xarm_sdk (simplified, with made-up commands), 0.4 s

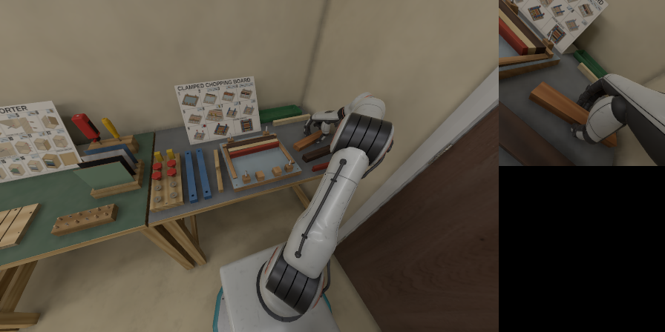R 610 -454 28, 9 2 -100, 95 29 9, 43, tips 21 34 176, 33 98 178, 9 98 178, -14 57 94, -30 55 85. Base. Head -19 47. Camera 17 128 596, 65 -22 -73, -33 -94 0
arm.set_servo_cartesian([609.8, -453.6, 28.4, 174.6, 0.4, 106.6])
arm.set_gripper_position(266)
arm.move_thumb(21.4, 34.4, 176.5)
arm.move_index(33.4, 98.4, 177.9)
arm.move_middle(8.9, 98.3, 177.9)
arm.move_ring(-13.8, 57.2, 93.9)
arm.move_little(-30.3, 55.2, 84.7)
base.move(0.0, 0.0, 0.0)
head.move(-19.1, 46.8)

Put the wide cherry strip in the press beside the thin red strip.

arm.set_servo_cartesian([610.1, -453.8, 28.3, 174.5, 0.5, 106.6])
arm.set_gripper_position(145)
arm.move_thumb(24.9, 70.8, 165.1)
arm.move_index(31.7, 80.4, 173.3)
arm.move_middle(7.9, 80.4, 171.5)
arm.move_ring(-14.0, 57.2, 88.4)
arm.move_little(-29.2, 56.6, 79.7)
base.move(0.1, -0.2, 0.0)
